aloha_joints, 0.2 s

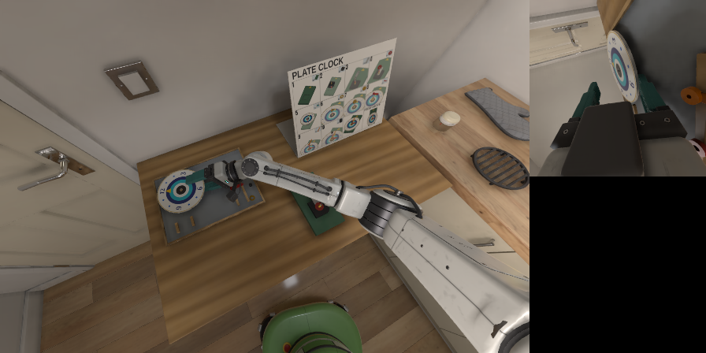R joints 33 40 -92 92 92 -35 32, 775 362 55, 2 94 -35, 0 -35 -94, 70. Torso joints 597. Base. Head -10 64. Camera 503 184 597, 43 -8 -90, -17 -98 0
[0.579, 0.695, -1.604, 1.603, 1.614, -0.616, 0.552, 0.74, 0.597, 0.000, 0.000, 0.000, -0.175, 1.119]

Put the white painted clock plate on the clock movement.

[0.582, 0.688, -1.600, 1.601, 1.625, -0.618, 0.535, 0.32, 0.597, 0.000, 0.000, 0.000, -0.175, 1.118]
